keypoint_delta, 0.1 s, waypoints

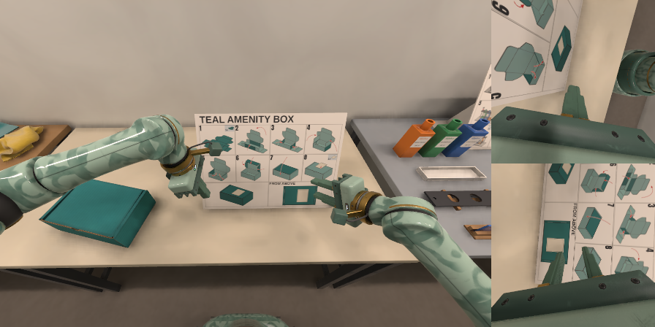R 202 435 288, -44 56 70, -28 -83 48, 34. L -110 432 271, 26 96 0, 0 0 -100, 0. Base. Head 0 49. Camera 1335, 0 75 66, 100 0 0

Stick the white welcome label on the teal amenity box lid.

R550487510497498499498498499 L500500498500500502500500502 B500500500 E496499
